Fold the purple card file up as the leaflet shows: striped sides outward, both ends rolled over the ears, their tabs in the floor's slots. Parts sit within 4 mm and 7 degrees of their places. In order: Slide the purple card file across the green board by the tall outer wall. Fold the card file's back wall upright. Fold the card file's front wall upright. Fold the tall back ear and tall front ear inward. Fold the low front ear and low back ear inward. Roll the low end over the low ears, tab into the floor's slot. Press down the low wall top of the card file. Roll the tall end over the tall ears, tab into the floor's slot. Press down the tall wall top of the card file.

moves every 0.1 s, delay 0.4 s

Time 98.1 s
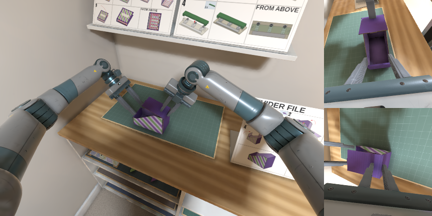C543 R505627380460590517583544464028e596591317 L471638395561574473460500408065e399588333 E510543

L510518494
L511520494
L510519495
L507514496501500500516
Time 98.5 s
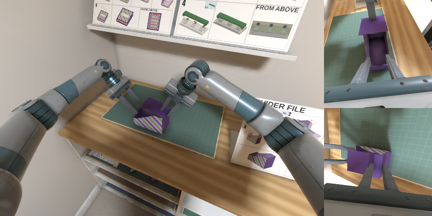C543 R505627380460590517583544464028e596591317 L472639394561574473460500408050e399588333 E510543

L504507497
hold
L501500498
hold
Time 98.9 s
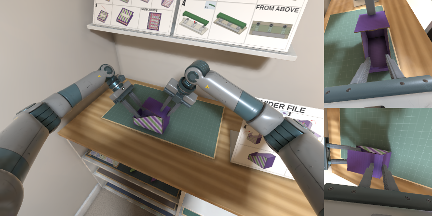C543 R505627380460590517583544464028e596591317 L475645393561574473460500408050e401591332 E510543

hold
hold
L501499498
L502499498
hold
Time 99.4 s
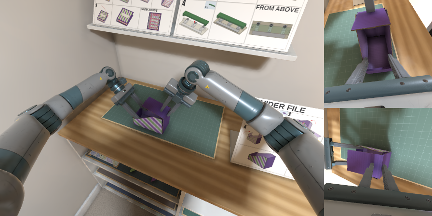C543 R505627380460590517583544464028e596591317 L476647393561574473460500408066e401593332 E510543

hold
R501500499499500498503 L501499498500500500497
R502500499498500496500
R501502499497500493500
R501504499496500490500
R499507499494500487500
R499507500494500485500
R499506499495500488500
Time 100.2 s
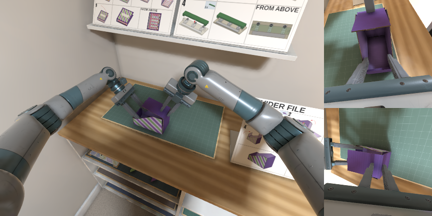C543 R505627380461591517583542464028e595590317 L476647392561574473460500408063e401593332 E510543

hold
hold
L502498499
hold
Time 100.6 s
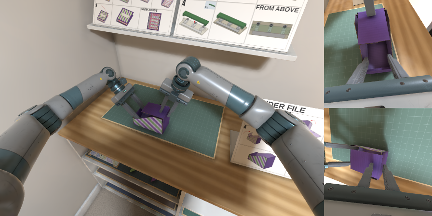C543 R505630380473596511588529462031e589586321 L476647392561574473460500408063e401593332 E510543

hold
hold
hold
hold
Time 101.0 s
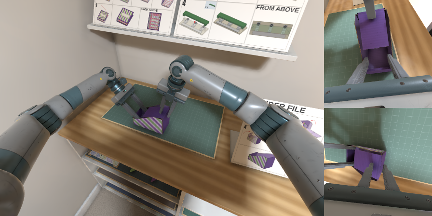C543 R505630380479597509589523461031e585584323 L476647392561574473460500408063e401593332 E510543

hold
R501502499498500495500 L497491500
R500505499496500491500 L493484502
R499509499495500488500 L488477504
